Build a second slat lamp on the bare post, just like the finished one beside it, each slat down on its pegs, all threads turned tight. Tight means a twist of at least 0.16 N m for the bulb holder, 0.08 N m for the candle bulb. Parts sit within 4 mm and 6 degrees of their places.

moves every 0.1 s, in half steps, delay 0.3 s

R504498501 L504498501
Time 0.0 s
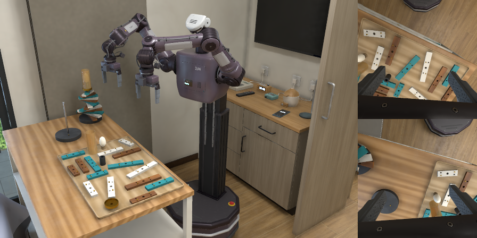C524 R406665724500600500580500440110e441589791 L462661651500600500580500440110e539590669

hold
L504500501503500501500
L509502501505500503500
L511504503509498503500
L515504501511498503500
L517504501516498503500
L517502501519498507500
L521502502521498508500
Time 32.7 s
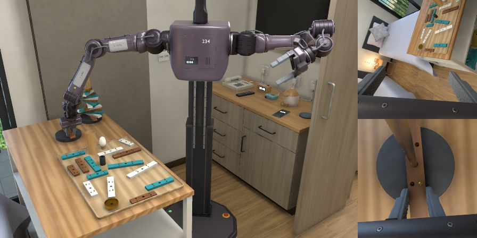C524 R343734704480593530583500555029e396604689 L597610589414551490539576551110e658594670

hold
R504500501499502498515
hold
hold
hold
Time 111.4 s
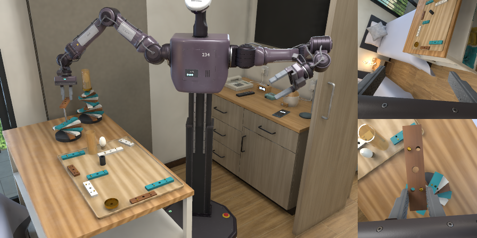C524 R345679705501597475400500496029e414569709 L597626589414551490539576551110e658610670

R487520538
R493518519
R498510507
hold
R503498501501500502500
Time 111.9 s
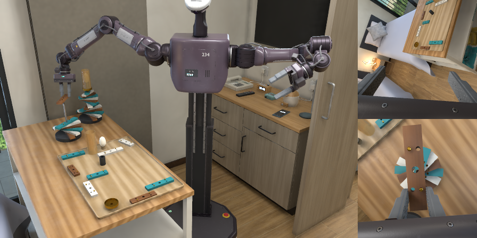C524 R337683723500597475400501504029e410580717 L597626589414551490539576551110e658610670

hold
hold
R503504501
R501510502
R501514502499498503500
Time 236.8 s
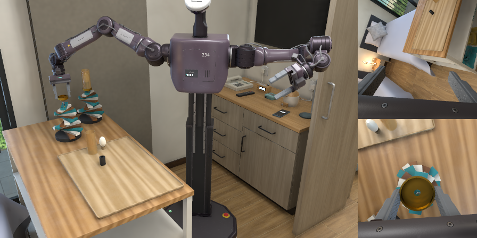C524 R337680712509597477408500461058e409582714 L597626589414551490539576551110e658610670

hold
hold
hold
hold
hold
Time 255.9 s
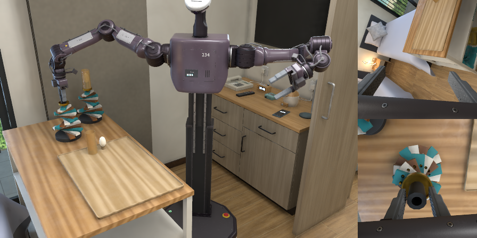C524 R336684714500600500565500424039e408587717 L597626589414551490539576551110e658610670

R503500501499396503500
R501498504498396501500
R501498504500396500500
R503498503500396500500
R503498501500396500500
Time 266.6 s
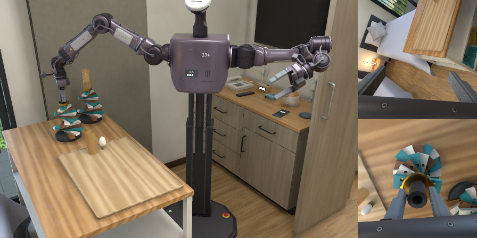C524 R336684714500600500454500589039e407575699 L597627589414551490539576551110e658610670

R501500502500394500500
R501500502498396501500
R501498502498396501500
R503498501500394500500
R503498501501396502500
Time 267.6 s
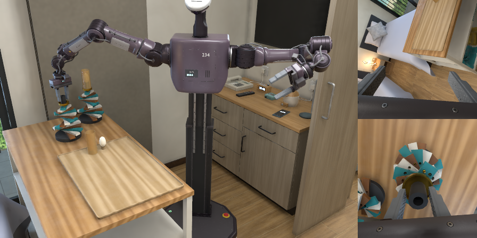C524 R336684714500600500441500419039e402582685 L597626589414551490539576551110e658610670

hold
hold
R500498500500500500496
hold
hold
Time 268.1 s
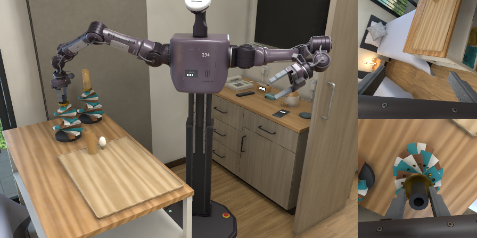C524 R336684714500600500464500407039e401584683 L597626589414551490539576551110e658610670

hold
R503498503500502500496
hold
R501498504500500500496
hold
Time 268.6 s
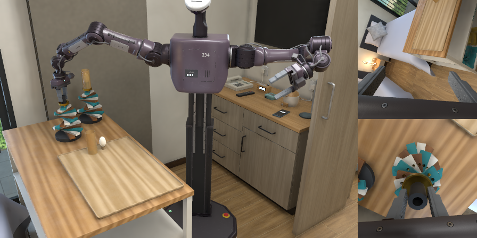C524 R336684714501600500464500407031e401584683 L597626589414551490539576551110e658610670

R503498503500500500496
hold
R501498504500524500500
R501498504500566500500
R501498504500596500500
R501498504500604500500
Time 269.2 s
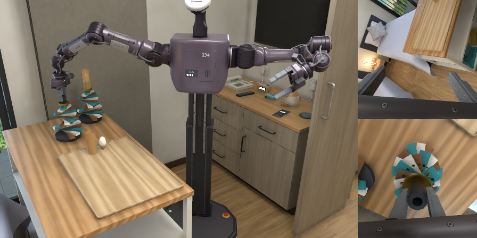C524 R336684714501600500464500407029e401584683 L597626589414551490539576551110e658610671

R504498505500604500500
R504498505500606500500
R504498505500606500500
R504498505500604500500
R504498505500604500500
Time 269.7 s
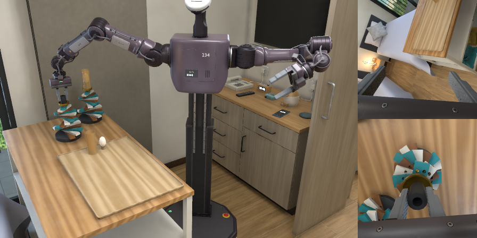C524 R336684714500600499406500465029e403580688 L597626589414551490539576551110e658610671

R506498505500606500500
R506498505499606498500
R506498505499604498500
R506498505500604500500
R506498505500604500500
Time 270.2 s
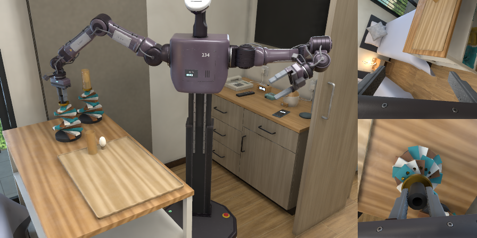C524 R336684714499600500421500561029e406575694 L597626589414551490539576551110e658610671

R505498503499604498500
R507498502499606498500
R507498502500604500500
R505498503500604500500
R505498503500606500500
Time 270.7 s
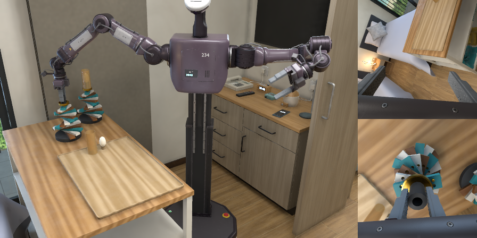C524 R336684714499600500509500600029e408575702 L597626589414551490539576551110e658610671

R504498501498604501500
R504498501498604501500
R504498501500604500500
R504498501498606501500
R503498501498604501500
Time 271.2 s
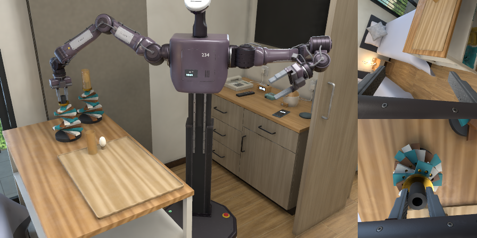C524 R336684714500600501589500545029e408578709 L597626589414551490539576551110e658610670

R503498501500604500500
R503498501500604500500
R503498501498606501500
R501498502498604501500
R501498502498604501500
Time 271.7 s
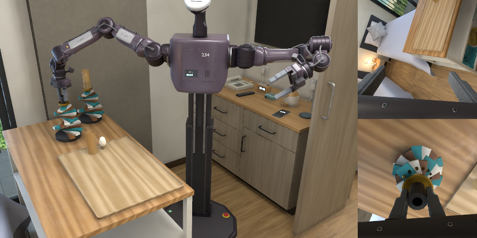C524 R336684714500600501585500448029e408584716 L597626589414551490539576551110e658610670

R501498502498604501500
R501498502498604501500
R501498502498604501500
R501498504498606501500
R501498504498606501500
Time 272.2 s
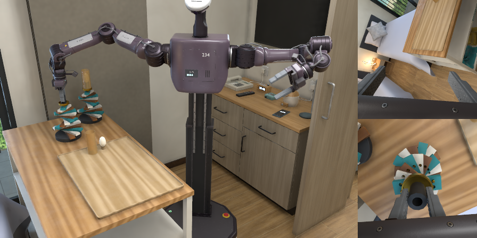C524 R336684714500600500501500400029e408592720 L597626589414551490539576551110e658610670

R501498504498580501500
R501498504498538501500
hold
hold
R501498504500500500510
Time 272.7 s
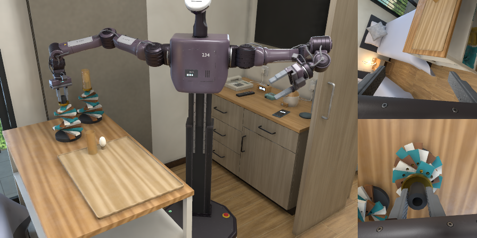C524 R336684714500600500420500440029e407599723 L597627589414551490539576552110e658610670

hold
hold
hold
R503498501500492500500
R502498499500454500500
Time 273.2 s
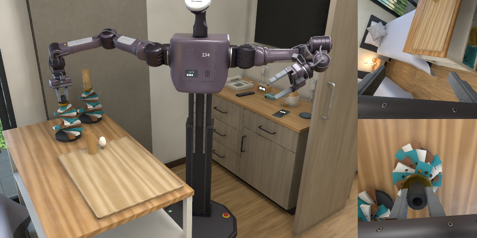C524 R336684714500600500418500443035e407599723 L597626589414551490539576551110e658610670

R502498499500414500500
R503498501500396500500
R503498501498394501500
R501498502499396503500
R501500502501396502500
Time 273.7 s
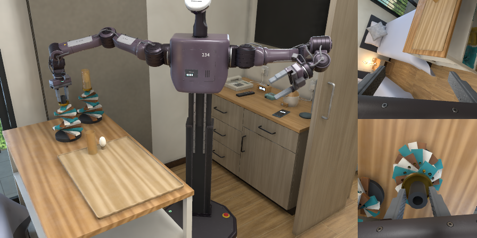C524 R336684714501600500442500419039e407597722 L597626589414551490539576551110e658610670

R503500501500394500500
R503498501500394500500e500468481
R503498501501396502500
R503498501501396502500
R503498501500396500500
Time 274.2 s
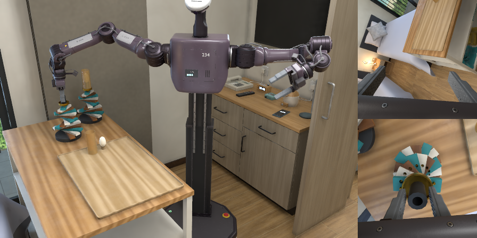C524 R336684714500600500538500408039e407590719 L597626589414551490539576551110e658610670

R503498503500396500500
R503500503500394500500
R503500503500394500500
R503498501498396501500
R501498502499396503500
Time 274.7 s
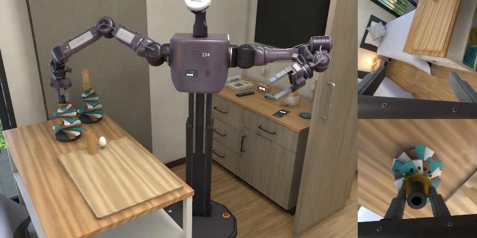C524 R336684714500600500599500484039e408582713 L597627589414551490539576551110e658610670

R501498504501396502500
R503498503500396500500
R501498504500396500500
R501498504498396501500
R503500501498396501500
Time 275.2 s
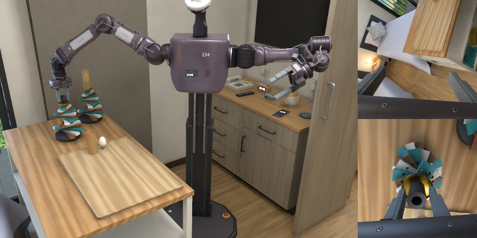C524 R336685714500600500566500575039e408577707 L597626589414551490539576551110e658610670

R501500504501396502500
R501498504501396502500
R501498502498396501500
R501498502498394501500
R501498502500394500500
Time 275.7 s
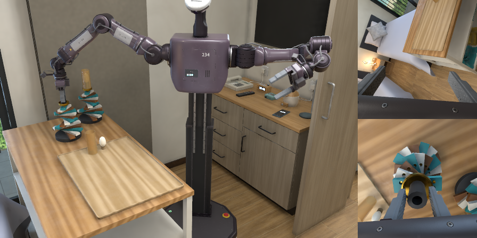C524 R336685714500600500471500596039e407575700 L597626589414551490539576551110e658610670

R501500502500396500500
R501500502498396501500
R501498502498396501500
R503498501500396500500
R503498501501396502500
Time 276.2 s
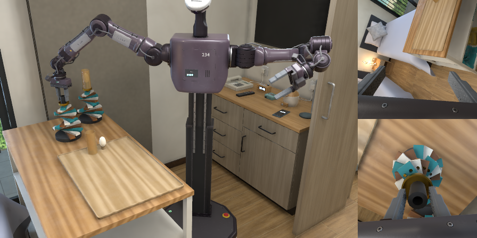C524 R336685714500600500403500525039e405577692 L597626589414551490539576551110e658610670

R503498501500396500500
R503500501500396500500
R501500502498402501500
R501498502498440501500
hold
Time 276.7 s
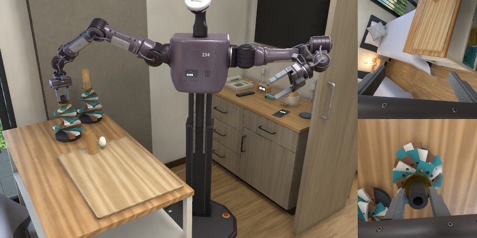C524 R336684714500600500427500432039e402581686 L597626589414551490539576551110e658610670

hold
hold
R503498501500500500493
hold
hold
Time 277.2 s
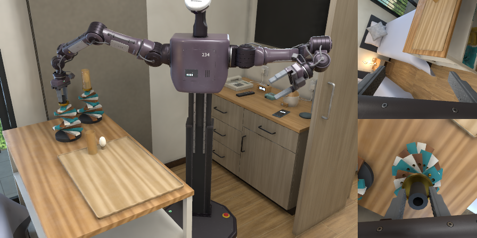C524 R336684714500600499466500406039e401585684 L597626589414551490539576551110e658610671

R501498504500500500493
R501498504500500500493
hold
R503498503500502500493
R503498503500502500493
R503500503500500500500
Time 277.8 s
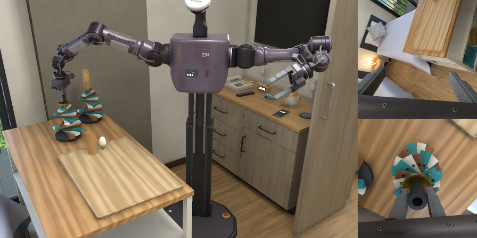C524 R336684714500600500467500406030e401585684 L597627589414551490539576552110e658610671

R501502504
R501502504500524500500
R501502504500568500500
R501504504500596500500
R502504506500606500500
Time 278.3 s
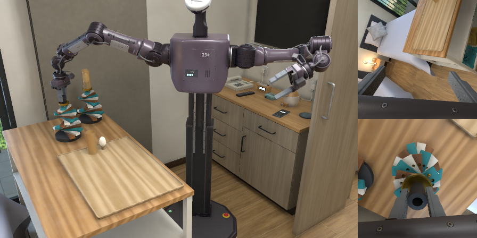C524 R336684714500600500464500407029e401585684 L597627589414551490539576551110e658610671

R504504505500608500500
R504504505499608498500
R504504505499608498500
R504504505499606498500
R504504505499606498500
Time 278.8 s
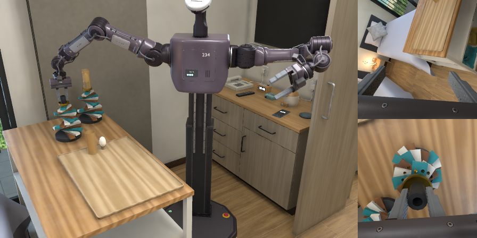C524 R336684714500600500404499473029e403580688 L598627589414551490539576552110e658610671

R506504505499608498500
R506504505499608498500
R506502505499606498500
R506502505499606498500
R506502505499608498500
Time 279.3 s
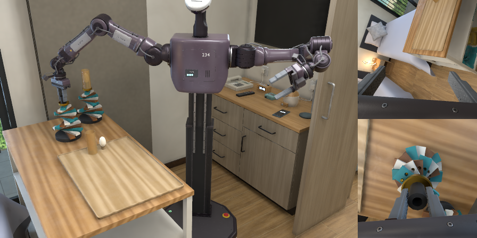C524 R336685714499600500427499568029e405576694 L597627589414551490539576551110e658610671

R507502502497608499500
R507502502497606499500
R507502502499606498500
R505502503499608498500
R505502503498608501500
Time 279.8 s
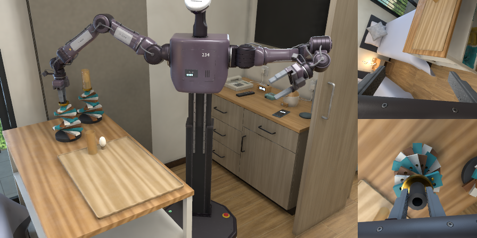C524 R336685714499600500519500598029e407575702 L597626589414551490539576551110e658610671

R504502501498606501500
R504502501497606499500
R504502501497606499500
R504502501500608500500
R503502501500608500500
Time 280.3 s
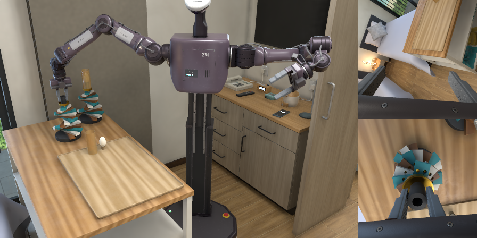C524 R336685714500600501594500535029e408578709 L597626589414551490539576551110e658610670

R503502501498606501500
R503502501498606501500
R503502501500608500500
R501502502500608500500
R501502502498584501500
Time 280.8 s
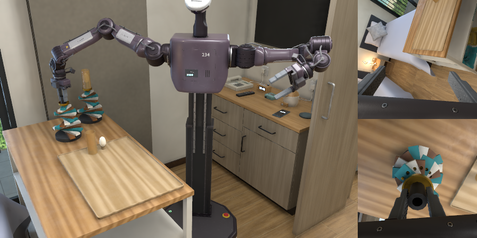C524 R336685714500600500579500439029e408585716 L597626589414551490539576551110e658610670

R501502502500542500500
hold
hold
R501500502500502500523
hold
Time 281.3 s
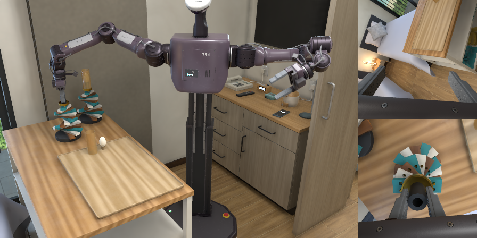C524 R336685714500600500523500403029e407591719 L598627589414551490539576551110e658610670

hold
hold
hold
hold
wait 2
R503496501
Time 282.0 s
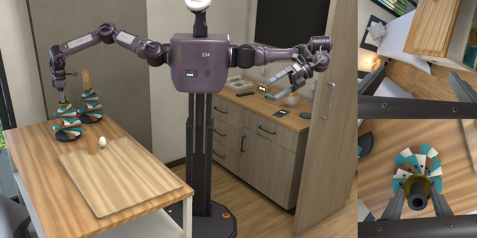C524 R336685714501600500522500402052e407591719 L597626589414551490539576551110e658610670

R501484502
R501468502
R503456503500496500500
R507454502500492500500
R516462503498484501500
R527474504498474501500
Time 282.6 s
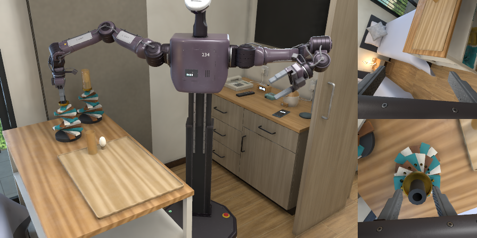C524 R336681714501600500522500402052e408589719 L597626589414551490539576551110e658610670

R536490508500468500500
R540504506500464500500
R539512502500464500500
R536516501500464500500
R534520500500464500500
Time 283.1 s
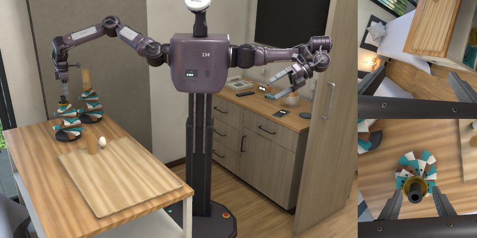C524 R342674715500600500543500410052e413582723 L597626589414551490539576551110e658610670

R532520500500464500500
R529520499500464500500
R527518500500464500500
R527520498500464500500
R527520498500464500500
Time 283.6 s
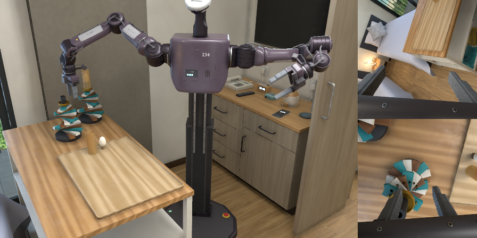C524 R351679714500600500572500431052e419579728 L597626589414551490539576551110e658610670

R524520497498464501500
R523518495498464501500
R523518495500464500500
R522520495500464500500
R521520493500464500500
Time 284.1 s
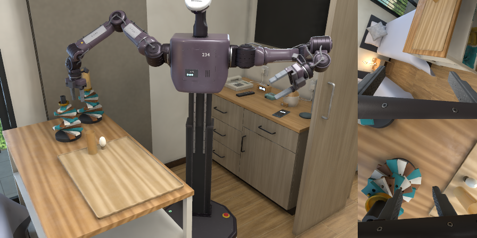C524 R359686713500600500593500463052e422577730 L597626589414551490539576551110e658610670

R522520491500464500500
R520518491500464500500
R520518490500464500500
R520518490500464500500
R520518490500464500500
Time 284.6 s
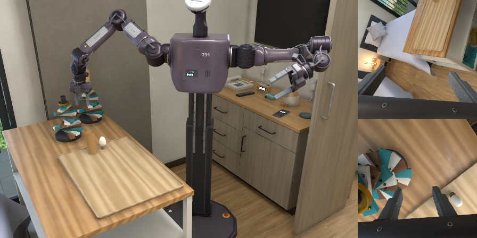C524 R364691711500600500600500494052e422576729 L597626589414551490539576551110e658610670

R519518488500464500500
R517518486498464501500
R517518488498464501500
R517518488500466500500
R519518486500464500500
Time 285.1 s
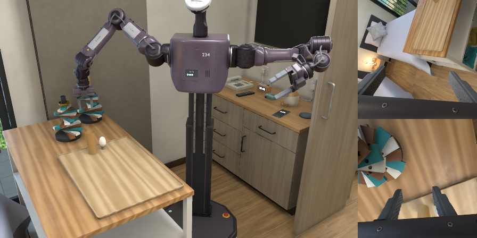C524 R369696707500600500596500530052e421574727 L598627589414551490539576551110e658610670

R518518484500464500500
R518516484500464500500
R516516484500464500500
R518516484500464500500
R517516482498464501500
